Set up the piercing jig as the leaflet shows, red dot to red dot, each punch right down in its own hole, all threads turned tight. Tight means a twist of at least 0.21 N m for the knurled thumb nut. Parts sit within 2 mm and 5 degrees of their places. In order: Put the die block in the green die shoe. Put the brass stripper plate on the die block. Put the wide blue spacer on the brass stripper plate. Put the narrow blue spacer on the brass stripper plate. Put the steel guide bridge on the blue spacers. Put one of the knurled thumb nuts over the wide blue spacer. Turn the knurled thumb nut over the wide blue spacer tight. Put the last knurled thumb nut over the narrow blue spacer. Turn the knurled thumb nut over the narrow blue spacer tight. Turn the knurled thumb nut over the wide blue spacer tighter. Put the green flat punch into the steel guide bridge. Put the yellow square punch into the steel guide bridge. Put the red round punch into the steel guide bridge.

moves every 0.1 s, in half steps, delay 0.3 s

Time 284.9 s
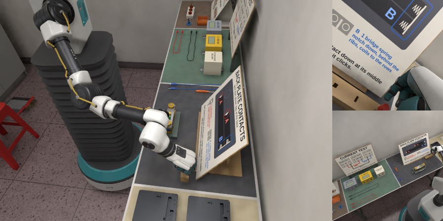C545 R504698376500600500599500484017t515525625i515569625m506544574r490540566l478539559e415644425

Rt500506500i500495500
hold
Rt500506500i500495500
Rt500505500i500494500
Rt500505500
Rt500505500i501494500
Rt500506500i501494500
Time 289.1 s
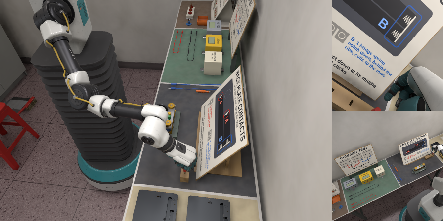C545 R504691376500600500599500484016t515526624i515569625m507544574r490540566l478539559e414643424

R498524503
R498514503
R498502503
hold
hold
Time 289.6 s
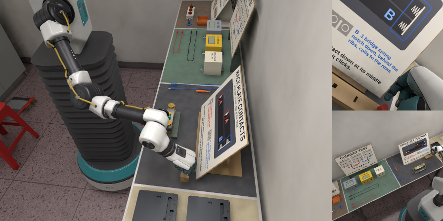C545 R504698376500600500599500484016t515526624i515569625m507544574r490540566l478539559e415644425

Rt500504500i500496500
hold
Ri500495500
Rt500503500i500495500
Rt500503500i500495500
Rt500503500i500495500
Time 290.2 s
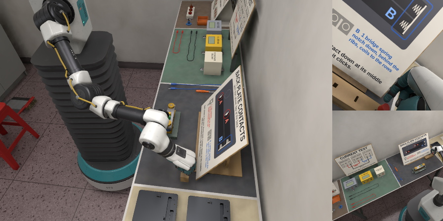C545 R504698376500600500599500484010t515529624i515565625m507544574r490540566l478539559e415644425

Rt500503500i501495500
Rt500503500i501495500
Rt500501500i500498500
Rt500504499i500495498m500500498r500500499l501500499
R498494503t501507498i501493497m500500497r500500497l501500497
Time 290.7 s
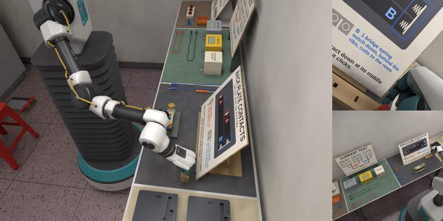C545 R504698376500600500599500484004t515532624i516559626m507544575r490540566l478539559e415644425

R498488503t501508498i502492497m500500497
R496478502i501492498m500500497r500500497l501500497
R496464502m500500497r500500497l500500498
R496454502m500500497l500500498
R498450503m500500497r500500497l500500498
